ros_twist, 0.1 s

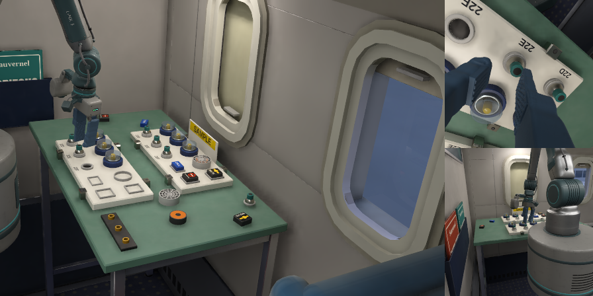R 369 76 80, -5 14 -99, -32 94 15, 33. Base. Camera -18 -1403 755, 47 78 -41, 88 -47 9

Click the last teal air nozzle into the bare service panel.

twist: {linear: {x: 0.153, y: -0.168, z: 0.012}, angular: {x: -0.16, y: 0.13, z: -1.27}}
gripper: {position: 0.036}
cmd_vel: {linear: {x: 0.000, y: 0.000}, angular: {z: 0.00}}
